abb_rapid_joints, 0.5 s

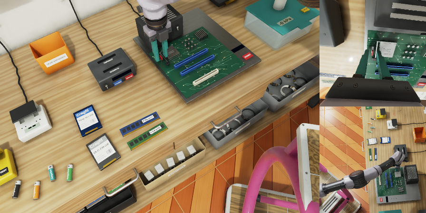R joints -49 75 41 48 160 -81 58, 574 603 52, 0 -1 -100, 71 -71 0, 24. Camera -7 403 675, 50 21 -84, 24 -97 -10
MoveAbsJ [-48.7,75.2,40.7,47.6,160.5,-81.2,58.3], vmax, fine, tool0;
g_MoveTo 24.0;

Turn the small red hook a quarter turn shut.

MoveAbsJ [-48.6,75.4,41.3,47.2,160.2,-81.7,61.6], vmax, fine, tool0;
g_MoveTo 0.0;
